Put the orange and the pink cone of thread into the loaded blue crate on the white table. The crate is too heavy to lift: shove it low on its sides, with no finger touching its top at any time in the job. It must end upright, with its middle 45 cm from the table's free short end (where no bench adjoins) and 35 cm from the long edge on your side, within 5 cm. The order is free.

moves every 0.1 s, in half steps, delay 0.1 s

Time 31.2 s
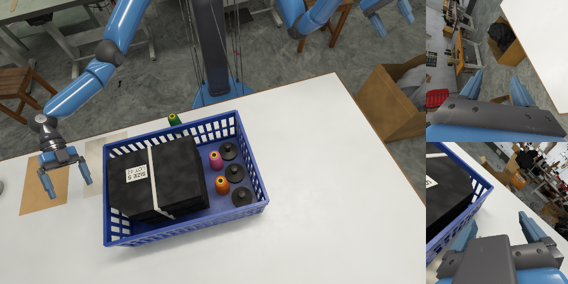C563 R372659291537543418447437443094e389635409 L627631404555558440444579526060e572669465

L500498500
hold
hold
R500504500e500508500 L500506500e498508500
R500516500e500520500 L500518500e498520500
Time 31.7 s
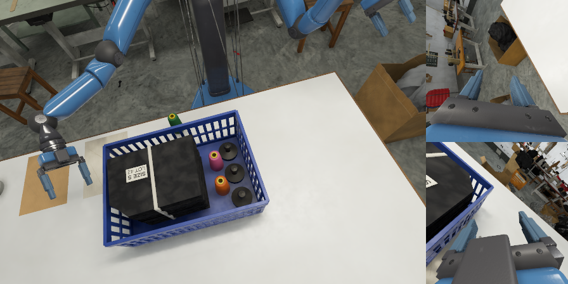C563 R372659291537543418447437443094e389635409 L627631404555558440445579526060e572669465

R500530500e500532500 L500530500e500530500
R500540500e500540500 L500538500e498540502
R500548500e500544500 L500548500e495546505
R500550500e500544500 L500550500e493548505
R500546500e500542500 L500548502e496546503
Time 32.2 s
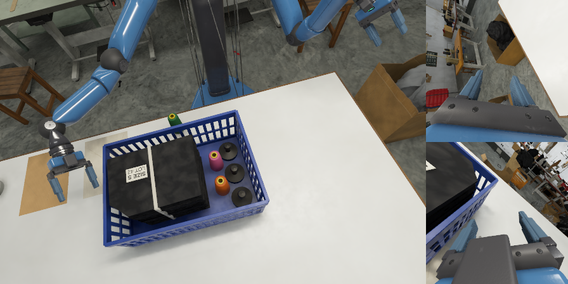C563 R372670291537543418447437443094e389644409 L627642404555558440445579526060e572678466

R500540500e500542500 L500542502e498544502
R500540502e500544500 L500540500e500542500
R500540502e500544500 L500538500e500540500
R500540500e500542500 L500538500e500540500
R500538500e500540500 L500538500e500540500
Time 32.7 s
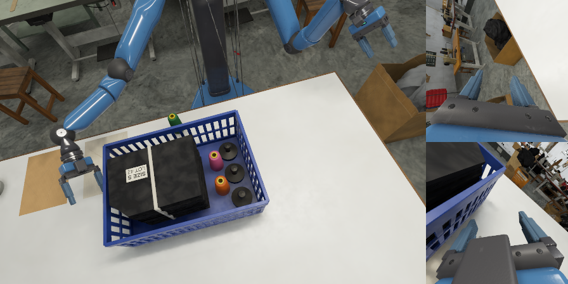C563 R372682291537543418447437443094e389655409 L627654404555558440445579526060e571690466

R500538500e500540500 L500540500e500540500
R500540500e500542500 L500540502e500542502
R500540500e500542500 L500540502e500542500
R500540500e500542500 L502540500e500542500
R500540500e500542500 L502540500e500542500
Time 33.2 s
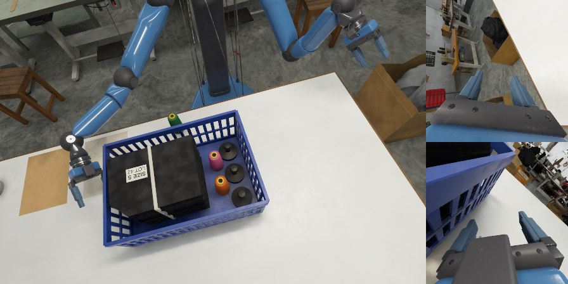C563 R372693291537543418447437443094e389667409 L627666404555558440445579526060e571702466

R500534500e500542500 L500534500e503538496
R500522500e500538500 L500524500e505530493
R500510500
L500502502
hold
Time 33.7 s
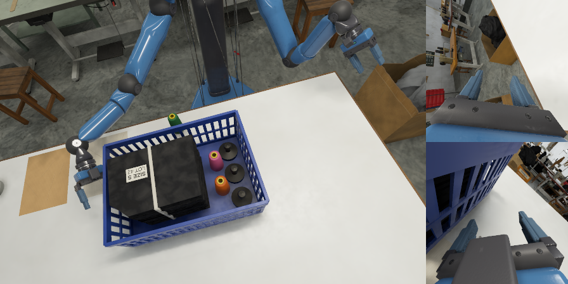C563 R372700291537543418447437443094e389676409 L628672404555558440445579526060e572710465

hold
hold
R512504487500500502500
R526506473498502502500
R534504472
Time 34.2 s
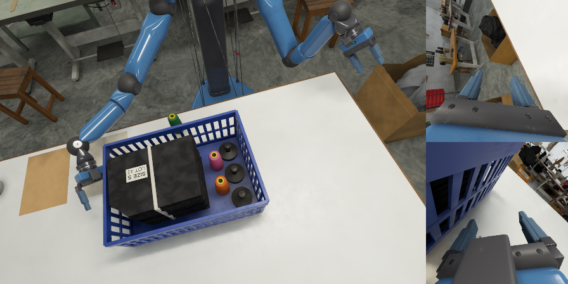C563 R373700289537543418448436443094e389675408 L627672404555558440445579526060e572710465

R537502479
R534500488500498500500
R537502497502496498500
R552504503506490497500
R578506508511486493500
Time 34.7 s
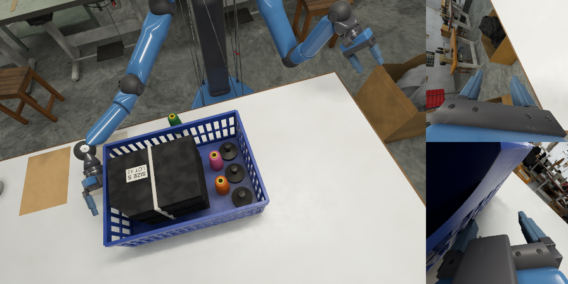C563 R380701285537543418448436443090e393674406 L627672403555558440445579526060e572710465

R606508510515482490500
R625508512517478490500
R629508515519478490500
R627510517519480490500
R621510518519480492500
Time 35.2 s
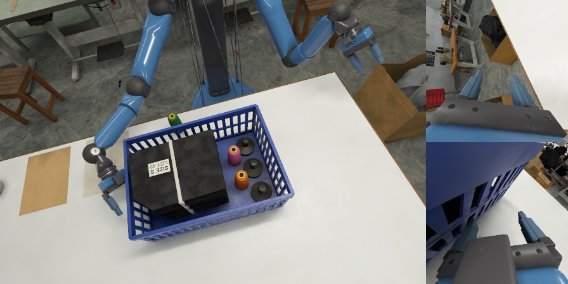C563 R404703288552551432457447427091e400675404 L627672404555558440445579526060e572710465

R606510520519482492500 L502502498
R596510521519484494500 L499502496
R596510525519482496500 L497500496
R601510527517482496500
R609510526517482496500 L505502505
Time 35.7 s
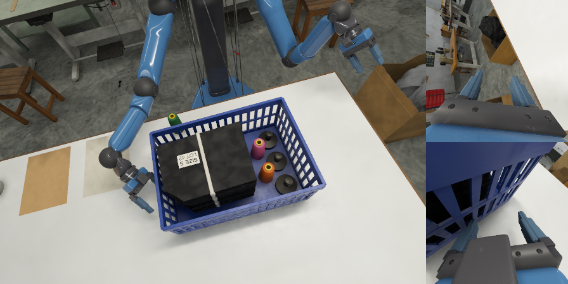C563 R428705293563560450469460414091e409674400 L627672403555558440445579526060e572710465

R613510529518484498500
R613508531516484500500 L506502501
R615508533516484500500 L506502501
R609506532516486500500 L506502503
R599504533514488502500 L502502502
